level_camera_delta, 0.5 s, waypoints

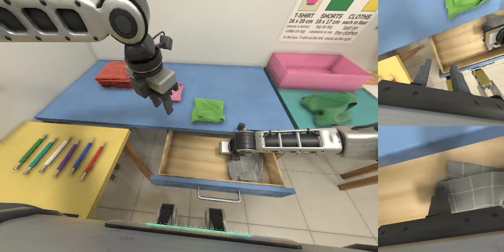R 181 537 264, 3 95 30, 100 0 -9, 0. L -76 253 271, 8 99 11, 80 0 -60, 40. Base. Head 5 52. Camera 1227, 0 79 62, 100 0 0

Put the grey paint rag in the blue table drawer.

R509501518501500500500 L500500500 B500500500
